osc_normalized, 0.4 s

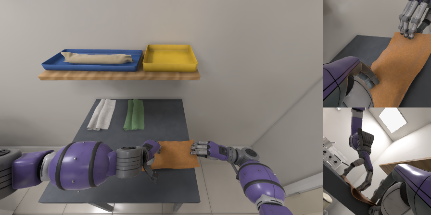R 427 -149 9, 26 80 -54, 0 56 83, 5, tips 16 35 124, 21 55 126, 4 56 125, -13 55 122. L 396 34 15, 0 0 -100, -91 42 0, 60, tips 15 -9 124, 21 -84 125, 4 -85 125, -12 -84 122. Base. Head 0 45. Camera 166 0 560, 71 0 -70, 0 -100 0

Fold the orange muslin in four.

[0.002, -0.009, -0.006, 0.000, 0.000, 0.000, 1.00, 0.000, 0.033, 0.002, 0.001, -0.041, -0.008, 0.000, -0.039, 0.002, 0.000, -0.034, 0.001, 0.000, 0.000, 0.000, 0.000, 0.000, 0.000, -0.24, 0.000, 0.000, 0.000, 0.000, 0.000, 0.000, 0.000, 0.000, 0.000, 0.000, 0.000, 0.000, 0.000, 0.000, 0.000, 0.000, 0.000]
